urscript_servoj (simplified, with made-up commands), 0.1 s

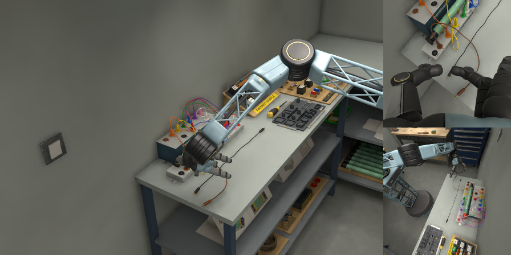R joints 3 73 62 84 76 -92 56, 833 255 136, 43 -53 -73, -87 -46 -18, 17, tips 0 -21 158, 30 123 158, 0 19 160, -30 125 156. Torso joints 605. Base. Camera 131 1331 1099, 47 -71 -52, -86 -51 -7
servoj([0.0610, 1.2813, 1.0832, 1.4738, 1.3332, -1.5983, 0.9696])
rq_move(227)
set_thumb([0.000, -0.021, 0.158])
set_index([0.030, 0.123, 0.158])
set_middle([0.000, 0.019, 0.160])
set_ring([-0.030, 0.125, 0.156])
set_torso([0.605])
set_base([0.000, 0.000, 0.0000])

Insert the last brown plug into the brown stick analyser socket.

servoj([0.1350, 1.3127, 1.1840, 1.4779, 1.4454, -1.5362, 1.0305])
set_thumb([0.000, -0.021, 0.157])
set_index([0.030, 0.125, 0.157])
set_middle([0.000, 0.018, 0.159])
set_ring([-0.030, 0.125, 0.157])
set_base([0.000, 0.000, 0.0002])
